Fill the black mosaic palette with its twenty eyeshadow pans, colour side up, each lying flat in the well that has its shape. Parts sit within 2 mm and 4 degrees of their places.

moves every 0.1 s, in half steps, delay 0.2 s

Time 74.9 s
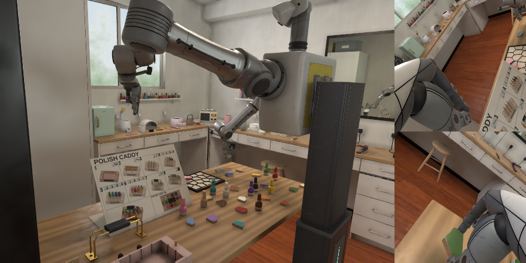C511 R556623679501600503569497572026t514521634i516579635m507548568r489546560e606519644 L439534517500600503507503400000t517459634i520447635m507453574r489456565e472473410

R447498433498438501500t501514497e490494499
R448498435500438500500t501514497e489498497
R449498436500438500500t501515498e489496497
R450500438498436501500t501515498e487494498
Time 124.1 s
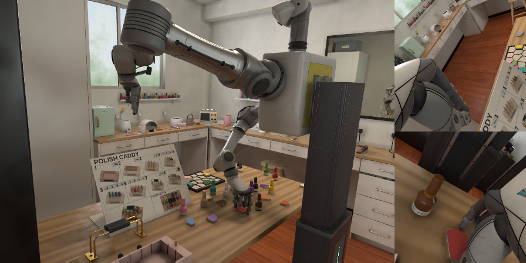C511 R556643530502600498553497415038t512513634i517588636m507547580r489543571e573549612 L438535517500600503507503400000t517459633i520446635m507453574r489456565e472474410

Ri499495500 Li500497500
Rt500502500i499495500 Li500497500
Ri500494500 Li500497500
Ri501496499 Li500497500
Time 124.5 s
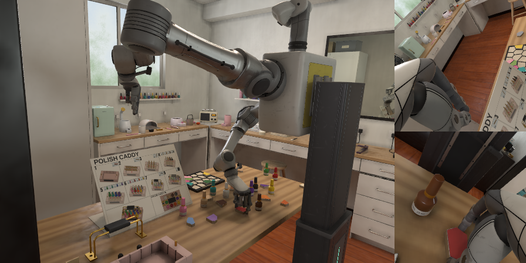C511 R556643530502600498553497415030t513519634i516583636m507547580r489543571e573549612 L439535517500600503507503400000t517459633i520446635m507453574r489456565e472474410

Rt500507499i501492499m500500498r500500498 Li500497500
Rt501513498i502487498m500500496r500500497 Li500497500
Rt501514497r500500497 Li500497500
Rt501516497i501485497m500500497r500500497 Li500497500
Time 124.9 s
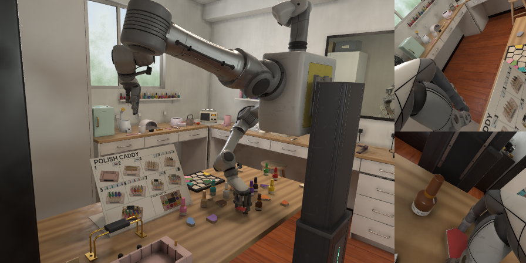C511 R556643530502600498553497415029t513519634i517580635m507547579r489543570e573549612 L439535517500600503507503400000t517459633i520446635m507453574r489456565e472474410

Rt501516497i501484497m500500497r500500497 Li500497500
Rt501515498m500500497r500500497 Li500497500
Rt501515498m500500497r500500497 Li500498500
Rt501515498m500500497r500501497
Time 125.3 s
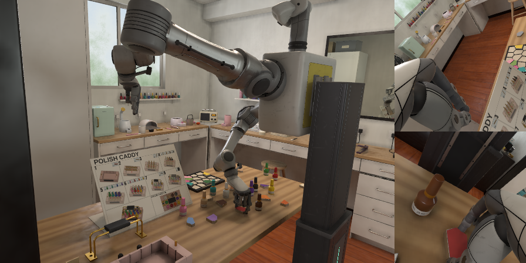C511 R556643530502600498553497415028t514520634i517580636m507547574r489543566e573549612 L439535517500600503507503400000t517459633i520446635m507453574r489456565e472474410

R503488501t501516497i501485497m500500497r500501497
R503466501501496502500t501516497m500500497r500501497 Li499497500
R500446504501488502500t501516497m500501497r500501498 Li499497500
R498430508500478500500t501515497 Li500497500
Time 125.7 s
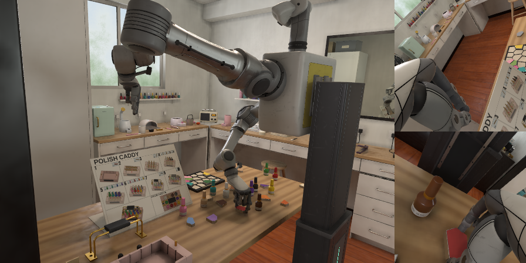C511 R556641530502600498554497416028t513520634i516580636m507547570r489544562e573548613 L439535517500600503507503400000t517459633i520446635m507453574r489456565e472474410

R493424520499468498500t501515497m500501499r499502499 Li500497500
R485422535499458498500t501515497 Li500497500
R478432551502452499500t501515497 Li500497500
R471448564502448499500t501515497 Li500497500
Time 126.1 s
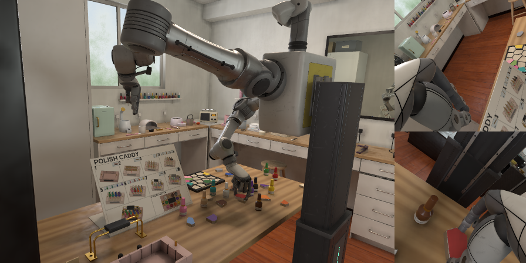C511 R554626533501600498569498428028t513519634i516580635m507548568r489546560e567538615 L438535517500600503507503400000t517459633i520446635m507453574r489456565e472474410

R468466570502446499500t501515498 Li500497500
R467480573502444499500t501515498 Li500497500
R465490574502440499500t501516498 Li500497500
R467496573502440499500t501516497 Li500497500
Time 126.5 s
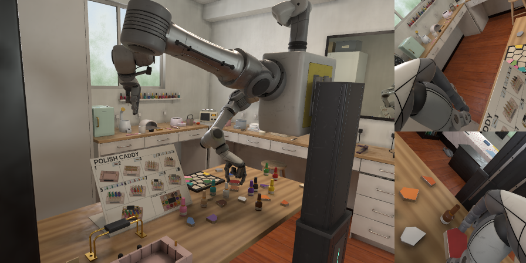C511 R548616547502600499591498460028t513519634i516580635m507548568r488547560e561526616 L439535518500600503507503400000t517459633i520446635m507453574r489456565e472474410

R469498572502440499500t501516497 Li500497500
R468500570503440501500t501515497 Li500497500
R468500570503440501500t501515498 Li500497500
R469498569503438501500t501515498 Li500497500
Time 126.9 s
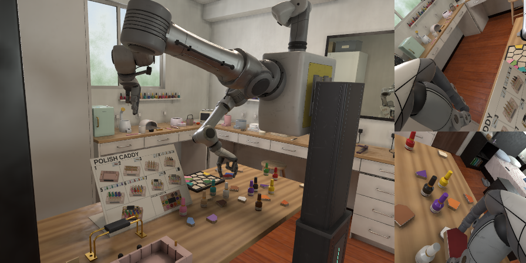C511 R541615563502600499600498503028t513520634i516580635m507548568r488547560e556519614 L438535517500600503507503400000t517459633i520446635m507453574r489456565e472474410

R471498568503438501500t501515497 Li500498500
R469498569503438501500t501516497
R469500569503440501500t501516497
R469498569503440501500t501515497
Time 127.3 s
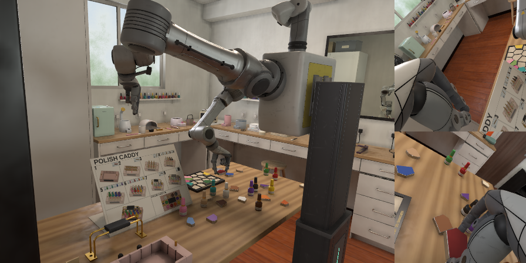C511 R534615578502600501588498547028t513519634i516580635m507548568r488547560e552512611 L438535517500600503507503400000t517459633i520446635m507453574r489456565e472474410

R469498569503440501500t501515498 Li499497500
R470498571501438502500t500515498 Li499497500
R469498572501440502500t500515497e503464510 Li500497500
R468498575503442501500t501516497e506468511 Li500497500
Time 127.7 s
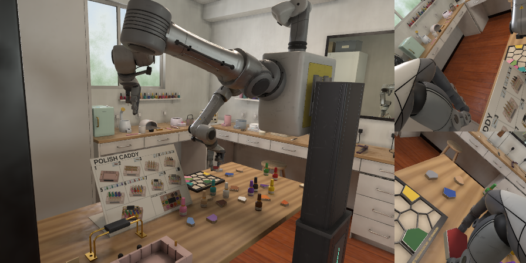C511 R527615593501600502558498581028t513519634i516580635m507548568r488547560e551505612 L438535517500600503507503400000t517459633i520446635m507453574r489456565e472474410

R466500576503442501500t501516497e511474517 Li500497500
R467506577501442502500t500515497e511476517 Li500497500
R468518579500444500500t500515498e515490519 Li500497500
R466532576500446500500t500515498e519510522 Li500497500
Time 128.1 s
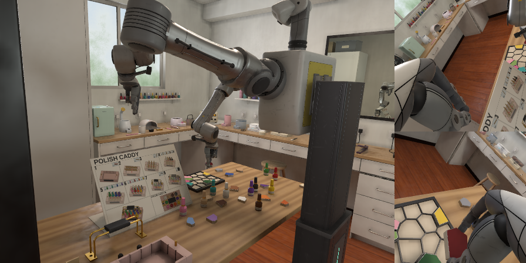C511 R520616609500600502518498598028t513520634i516580635m507548568r488547560e553498615 L439535517500600503507503400000t517459633i520446635m507453574r489456565e472473410

R472548565501452502500t500515497e531540531 Li500497500
R483564548499458503500t500516497e527560524 Li500497500
R491566534500466504500t500516497e517558511 Li500497500
R497558515502476504500t500515497 Li500497500
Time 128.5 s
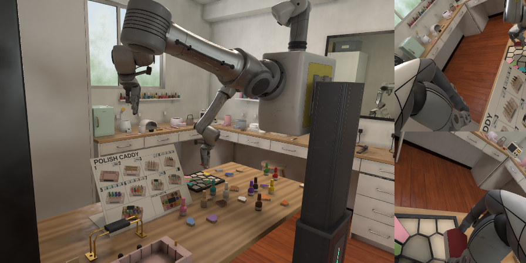C511 R513624624500600501480499598028t513519634i516580635m507548568r488547560e558500620 L438535517500600503507503400000t517459633i520446635m507453574r489456565e472474410

R500538504501486502500t500515497 Li500497500
R503516501501494502500t500515497 Li500497500
Rt500516497i502485497 Li500497500
Rt500516497 Li500498500
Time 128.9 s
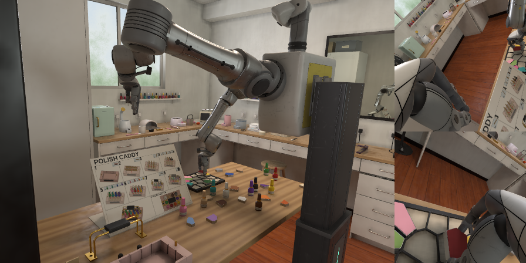C511 R512635628499600501465498594028t513519634i516580635m507548568r488547560e560509621 L438535517500600503507503400000t517459633i520446635m507453574r489456565e472474410

Rt500515498
Rt500515498
Rt500515498
R501502502t500516497 Li499497500
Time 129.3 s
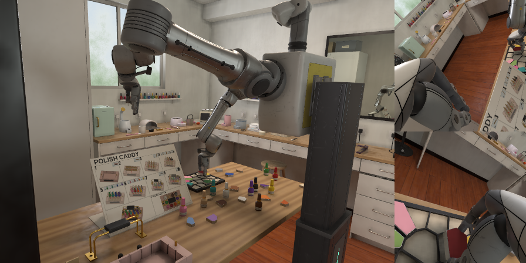C511 R512635628499600502465498593028t513519634i516580635m507548568r488547560e560510621 L439535518500600503507503400000t517459633i520446635m507453574r489456565e472474410

R501506502501498502500t500516497 Li499497500
R500510500t500516497 Li500497500
R502512499t500515497 Li500497500
R502512499t500515497 Li500497500
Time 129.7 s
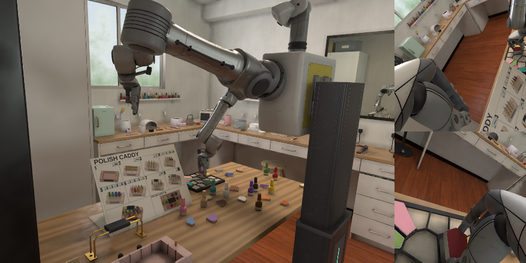C511 R512636628498600502464497593028t513519634i516580635m507548568r488547560e560511620 L438535517500600503507503400000t517459633i519446635m507453574r489456565e472474410

R503512501t500515497 Li500497500
R503508501t500516497 Li500497500
R504504498t500512498i501489498 Li500497500
Rt500504500i500496500 Li500497500
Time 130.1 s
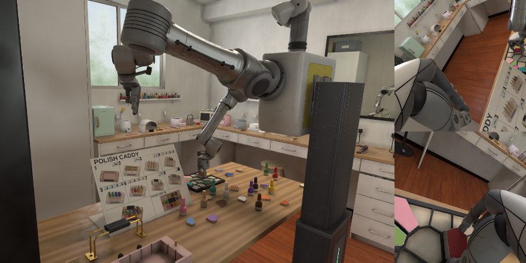C511 R512640628498600502464497593028t513519634i516580635m507548568r488547560e560514620 L439535518500600503507503400000t517459633i520446635m507453574r489456565e472474410

Rt500499500i500501500 Li500497500
R503498501 Li500497500
Rt500499500 Li500497500
Ri500501500 Li500497500
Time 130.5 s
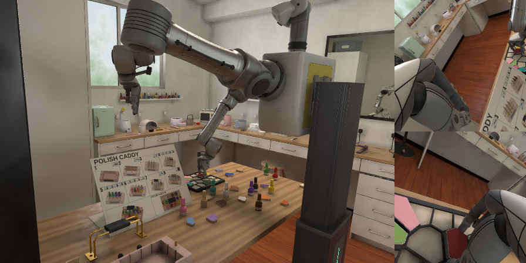C511 R512640628498600502464497593030t513518634i516581636m507548568r488547560e560514619 L439535517500600503507503400000t517459633i520446635m507453574r489456565e472474410

Rt499497500i500503500 Li500497500
Rt499496500i500504500 Li500497500
Ri500504500m500500501r500499501 Li500497500
Rt500500499m500499506r500498505 Li500498500
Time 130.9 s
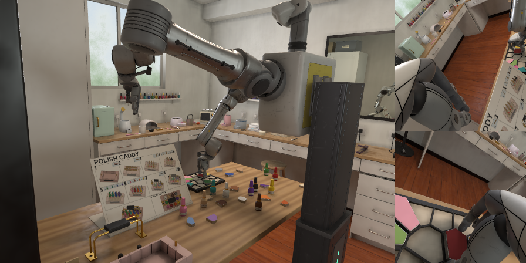C511 R512640628498600502464497593033t513517634i516583636m507548568r488547560e560514619 L439535517500600503507503400000t517459633i520446635m507453574r489456565e472474410

Rt500501500m500498508r501497507
Rm500499508r501498507
Rm500500506r500499506 Li499497500
Rt500501500r500500504 Li499497500
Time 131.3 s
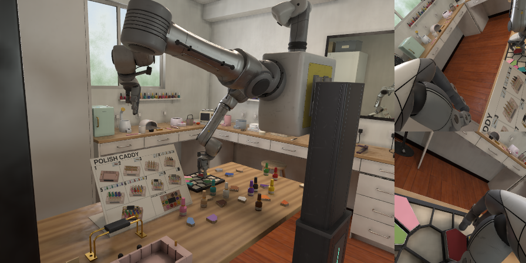C511 R512640628498600502464497593036t513514634i516586636m507547575r489544566e560514619 L439535517500600503507503400000t517459633i520446635m507453574r489456565e472474410

Li500497500
R503494501m500500501 L505498497i500497500
R503478501 L510504485i500497500
R503456501 L517512468i500497500
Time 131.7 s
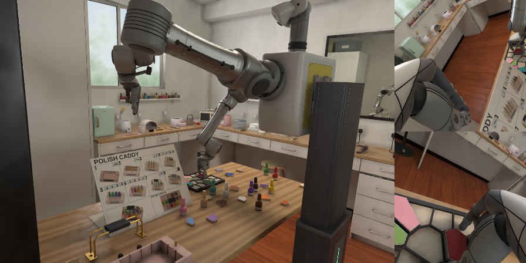C511 R512640628498600502464497593035t513515634i516586636m507547579r489544571e560514619 L439535517500600503507503400000t517459633i520446635m507453574r489456565e472474410

R504432498 L525520450i500497500
R504416498 L530526438i500497500
R504404500 L532530430i500497500
R503400501 L533534427i500497500
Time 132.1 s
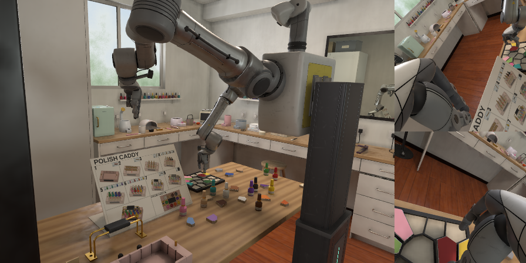C511 R512629628498600502464497593035t513515634i516586636m507547580r489544571e560506622 L442538509500600503507503400000t517459633i520446635m507453574r489456565e478466407

R501398502 L532534430i500497500
R502398499e514410504 L529530436i500497500
R502398499e516410500 L524522448i500498500
R503398501e524414503 L519516460
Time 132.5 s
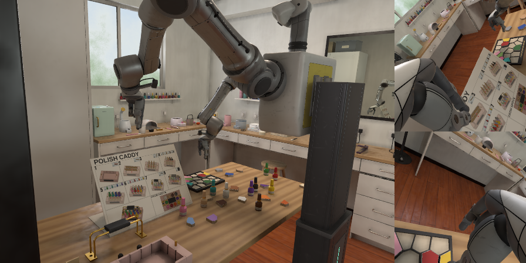C511 R512607628497600503464497593035t513515634i516586636m507547580r489544571e563488625 L448546494499600503507503400000t517459633i520446635m507453574r489456565e489452405

R503402501e525422500 L513508477
R503410501
R503426501
R503444501
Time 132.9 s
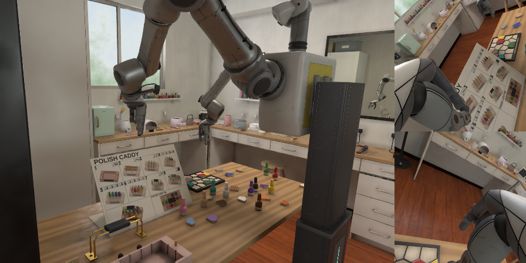C511 R512586628497600503464497593035t513515634i516586636m507547580r489544571e568469625 L450549487500600503507503400000t517459633i520446635m507453574r489456565e493449403

R503470501 Li500497500
Li500497500
R503498501 Li500497500
Li500497500
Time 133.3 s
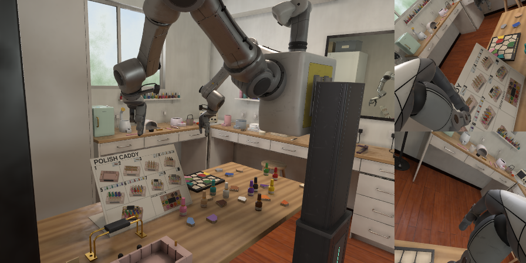C511 R512576628498600502464497593035t513515634i516586636m507547580r489544571e572459625 L450549487500600503507503400000t517459633i520446635m507453574r489456565e493449403

Li499497500
Li499497500
Li500497500
R506500499 Li500497500
Li500497500
Li500497500
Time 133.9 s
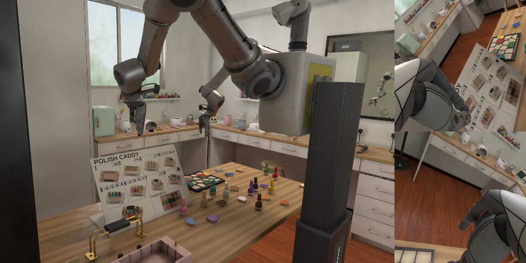C511 R512576628498600502464497593035t513515634i516586636m507547580r489544571e572459625 L450549487500600503507503400000t517459633i520446635m507453574r489456565e493449403

R503498501 Li500497500
Li500497500
Li500497500 B500503500
Li500497500 B500511500
Li500497500 B501521500
R499498494500500500500 Li500497500 B501532500
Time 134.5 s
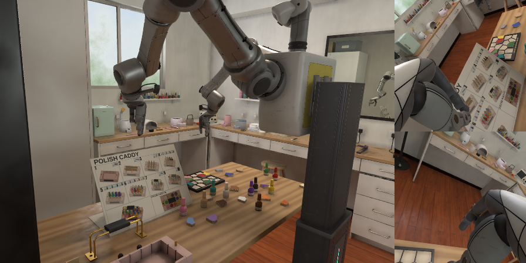C511 R512576628498600502464497593035t513515634i516586636m507547580r489544571e572459624 L450549487500600503507503400000t517459633i520446635m507453574r489456565e493449403

Li500498500 B501541500
B501549499
B502552499
L503498496 B502554500
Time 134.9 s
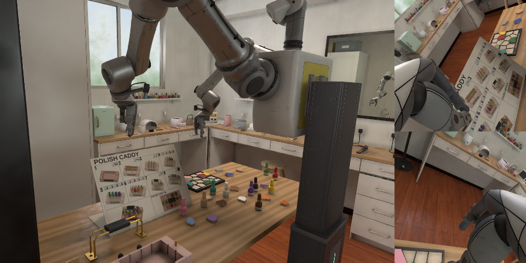C511 R503577619497600502464498593035t513515634i516586636m507547580r489544571e563459615 L441549478499600503507503400000t517459633i520446635m507453574r489456565e484449394

R504498503 B501553500
B501549500
B501543500
Li500497500 B501535500
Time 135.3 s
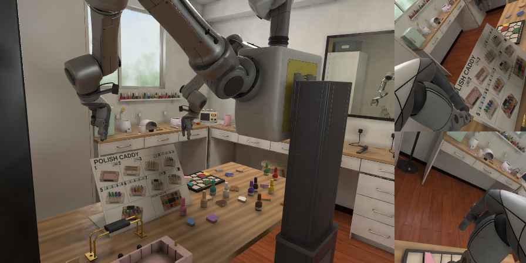C511 R485576603498600502464497593035t513515634i516586636m507547580r489544571e546459599 L423549461500600503507503400000t517459633i520446635m507453574r489456565e467449378

Li500497500 B501525500
Li500497500 B501513500
Li499497500
Li499497500
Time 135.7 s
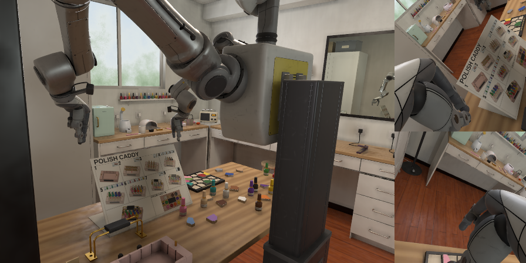C511 R474576592498600502464497593035t513515634i516586636m507547580r489544571e535459589 L412549450500600503507503400000t517459633i520446635m507453574r489456565e456449368

Li500497500
Li500497500
Li500497500
Li500497500
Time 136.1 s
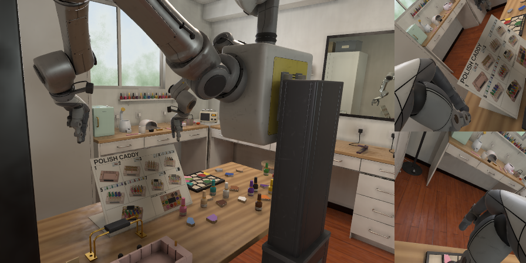C511 R474576592498600502464498593035t513515634i516586636m507547580r489544571e534459589 L412549451500600503506503400000t517459633i519446635m507453574r489456565e455449367

Li500497500
Li500497500
Li500497500
Li500497500
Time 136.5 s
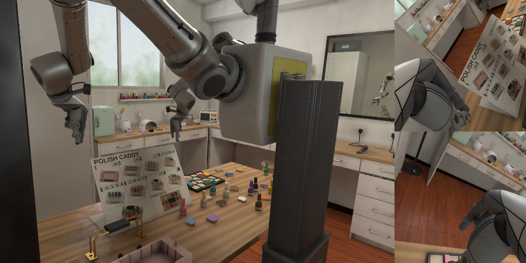C511 R473576591498600502464497593035t513515634i516586636m507547580r489544571e534459588 L411549450500600503507503400000t517459633i520446635m507453574r489456565e455449367

R502502499 L502502499i500497500
R501516497e497520499 L501516497i500497500e494522501
R502532499e497538499 L502534499i500497500e496540500
R503544501e498548501 L503544501i500498500e494550501
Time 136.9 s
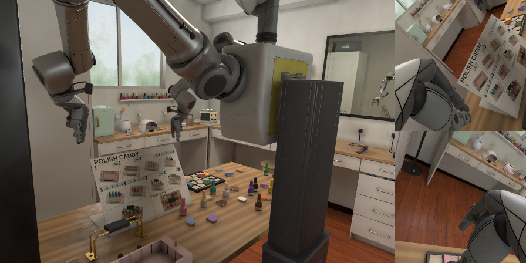C511 R474577592498600502464497593035t513515634i516586636m507547580r489544571e534459588 L412549451500600503507503400000t517459633i520446635m507453574r489456565e455449367

R503548501e496552500 L505546502e492548502
R504548500e496550500 L504544500e492546502
R504538500e497542499 L504536500e496544500
R504520500e504528498 L504522498e502538499
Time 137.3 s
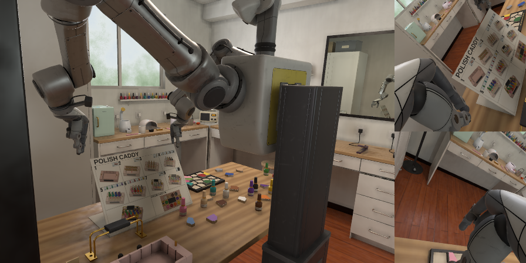C511 R473586592498600502464497593035t513515634i516586636m507547580r489544571e534469588 L412559451500600503507503400000t517459633i520446635m507453574r489456565e454458367

hold
hold
L504496500
hold
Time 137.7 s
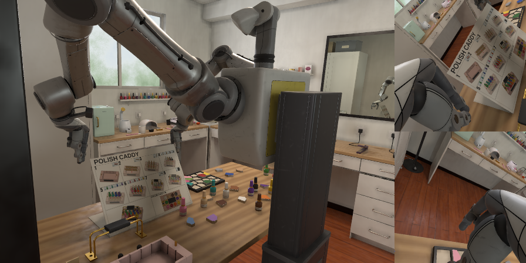C511 R474592592498600502464497593035t513515634i516586636m507547580r489544571e534474588 L412565450500600503507503400000t517459633i520446635m507453574r489456565e455465367

Li500497500
R511502494t500501500i500497500 Li500497500
R533504484500504500500t500503500i500495500 Li500497500
R555508475500510500500i500495500 Li499497500
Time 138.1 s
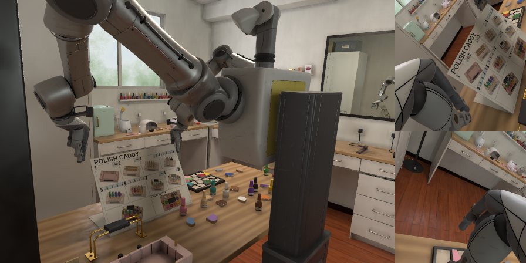C511 R474591592498600502464497593035t513515634i516586636m507547580r489544571e534474588 L412564450500600503507503400000t517459633i520446635m507453574r489456565e455464367

R569512464500520500500t500503500i500496500 Li499497500
R578516455500530500500t500503500i500497500 Li500497500
R579520443500538500500t500503500 Li500497500
R572522431501544497500t500499500i500498500e460532481 Li500497500
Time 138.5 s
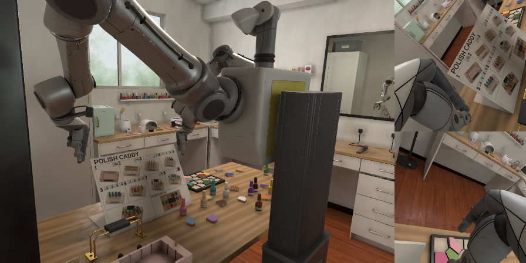C511 R483593586498600502472497596030t513518634i516581636m507547580r489544571e535474589 L412564450500600503507503400000t517459633i519446635m507453574r489456565e455464367

R562524421501548497500t500504499i500494499m500500499r500500499e448540471 Li500497500
R549524414499550498500t500501500i500500499m500500501r500500501e446550468 Li500497500
R535524410499554498500t500502500i500501500r500500501e444558464 Li500497500
R522524406499556498500 Li500497500
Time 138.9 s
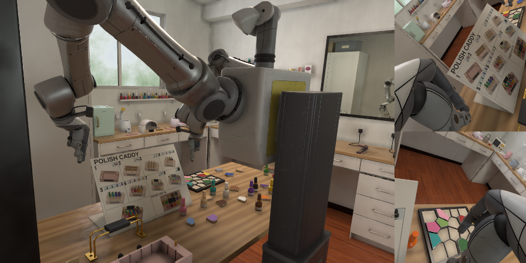C511 R498598572498600503503497600026t514520634i516578635m507547580r489544571e527480585 L412564450500600503507503400000t517459633i520446635m507453574r489456565e455465367

R510524406499556498500 Li500497500
R504524407499556498500 Li500497500
R499524407497556499500 Li500497500
R498522405497556499500 Li500497500
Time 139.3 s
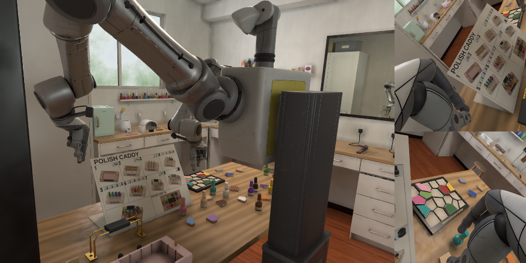C511 R502602554499600503538497592025t514522634i516579635m507547581r489544572e516493578 L412564450500600503507503400000t517459633i520446635m507453574r489456565e455464367

R500522404497556499500 Li500497500
R500524404497556499500 Li500498500
R498526405498554501500
R497534406498552501500 L503498501
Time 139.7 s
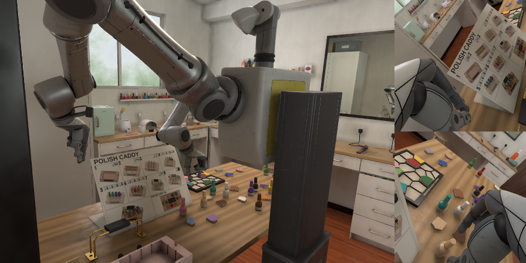C511 R501608531502600503576497565025t514522634i516579635m507547581r489544572e508507570 L412564450500600503507503400000t517459633i520446635m507453574r489456565e455464367

R498544408498548501500
R499558419496544502500
R499570436496538502500
R501572456496532502500
